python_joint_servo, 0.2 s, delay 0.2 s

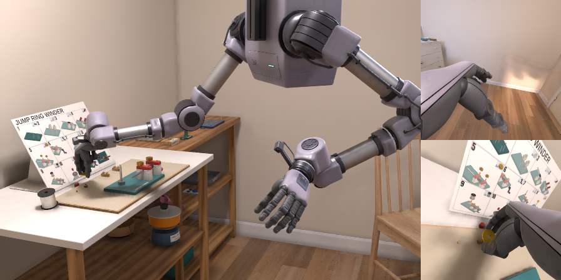R joints 30 8 54 -28 -71 73, 589 -450 67, 0 -1 -100, 34 -94 1, 30, tips 15 22 124, 22 67 125, 5 68 125, -11 40 62, -27 38 56. L joints -58 14 126 -68 -41 147, 243 364 164, 72 -6 -69, -24 -95 -17, 96, tips 15 12 123, 26 -105 124, 5 -106 125, -16 -106 122, -40 -102 103. Torso joints 622. Base. Camera 700 1389 619, -30 -92 -24, -95 31 -2
right.servo_j([0.525, 0.148, 0.940, -0.496, -1.232, 1.281])
right.gripper.move(0.030)
right.move_thumb(0.015, 0.022, 0.124)
right.move_index(0.022, 0.067, 0.125)
right.move_middle(0.005, 0.068, 0.125)
right.move_ring(-0.011, 0.040, 0.062)
right.move_little(-0.027, 0.038, 0.056)
left.servo_j([-1.017, 0.240, 2.193, -1.187, -0.710, 2.572])
left.gripper.move(0.096)
left.move_thumb(0.015, 0.012, 0.123)
left.move_index(0.026, -0.105, 0.124)
left.move_middle(0.005, -0.106, 0.125)
left.move_ring(-0.016, -0.106, 0.122)
left.move_little(-0.040, -0.102, 0.103)
torso.move(0.622)
base.move(0.000, 0.000, 0.000)

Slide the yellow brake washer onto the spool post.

right.servo_j([0.333, 0.132, 1.462, -0.475, -1.542, 1.150])
right.gripper.move(0.016)
right.move_thumb(0.015, 0.027, 0.124)
right.move_index(0.022, 0.065, 0.125)
right.move_middle(0.005, 0.066, 0.125)
right.move_ring(-0.011, 0.041, 0.061)
right.move_little(-0.027, 0.039, 0.055)
